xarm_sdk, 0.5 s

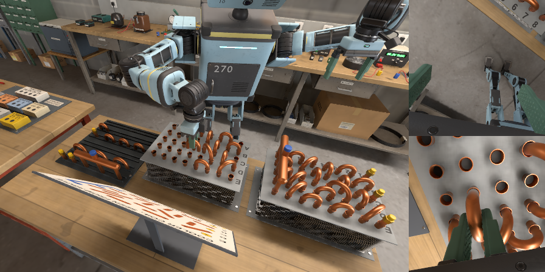R 530 -199 214, 0 0 -100, -93 37 0, 14. L 410 332 440, 0 0 -100, 0 -100 0, 110. Base. Camera 1027 -200 705, -74 6 -67, 4 100 5
right.set_servo_cartesian([530.4, -199.1, 214.0, 179.8, 0.1, -111.8])
right.set_gripper_position(112)
left.set_servo_cartesian([409.7, 331.9, 439.5, -179.8, 0.2, 0.1])
left.set_gripper_position(850)
base.move(0.0, 0.0, 0.0)

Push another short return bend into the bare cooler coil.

right.set_servo_cartesian([536.3, -190.5, 199.0, 180.1, 0.4, -111.7])
right.set_gripper_position(2)
left.set_servo_cartesian([409.3, 331.5, 439.9, -179.8, 0.1, 0.1])
base.move(-0.1, -0.2, 0.0)
